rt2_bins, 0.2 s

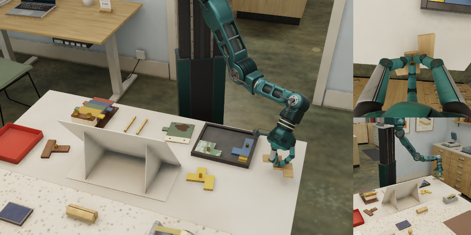R 521 196 929, 1 0 -100, -62 78 0, 6, tips 0 -10 151, 9 5 152, -12 7 152. Base. Camera 1542 -246 1995, -78 6 -62, 10 99 -4

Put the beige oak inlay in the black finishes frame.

0 133 122 168 126 128 131 220 128 132 126 124 126 124 132 126 124 128 128 128
